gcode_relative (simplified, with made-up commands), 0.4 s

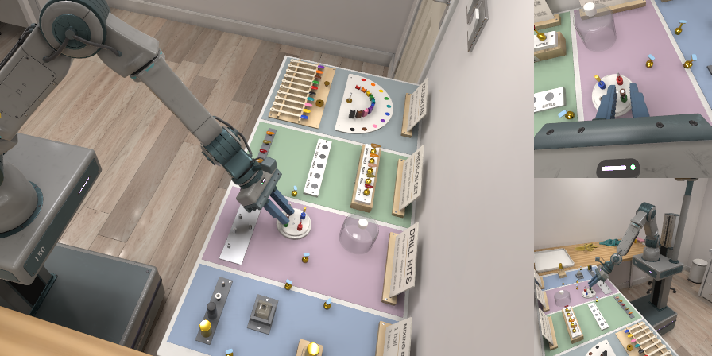R 685 146 59, 73 -16 -67, -21 -98 0, 20. Base. Camera 720 -396 877, -10 61 -79, 97 23 6

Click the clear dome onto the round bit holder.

G91 G1 X1.2 Y0.0 Z15.0
